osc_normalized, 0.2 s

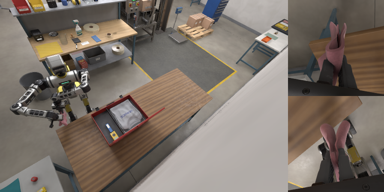R 417 -169 174, -23 9 -97, -34 -94 0, 10. L 334 -139 173, 24 -9 -97, 34 94 0, 10. Base. Camera 1281 107 1512, -45 39 -80, 51 85 13

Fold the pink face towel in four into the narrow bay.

[-0.049, -0.054, -0.005, 0.004, -0.007, -0.044, 0.89, -0.043, -0.034, -0.007, 0.001, -0.001, -0.053, 0.90, 0.000, 0.000, 0.000]
